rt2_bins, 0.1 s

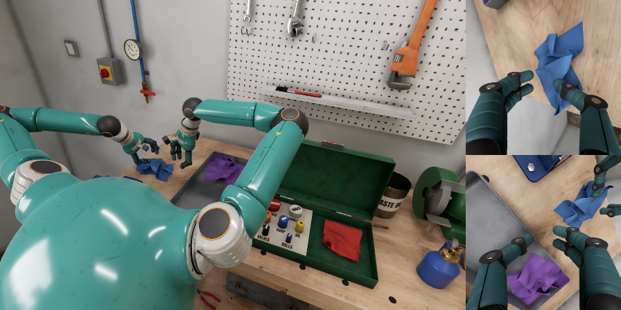R 420 53 141, 7 31 -95, 58 76 29, 28, tips 0 -23 146, 12 22 146, -12 22 147. L 477 220 88, 57 -18 -80, -77 23 -59, 29, tips 0 24 146, 12 -22 147, -12 -23 147. Base. Camera -237 -329 665, 81 22 -55, 30 -95 5

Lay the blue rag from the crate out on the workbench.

0 128 128 128 128 128 128 197 128 128 128 128 128 128 128 128 128 130 128 125 128 128 128 197 128 128 128 128 128 128 128 129 128 128 128 128
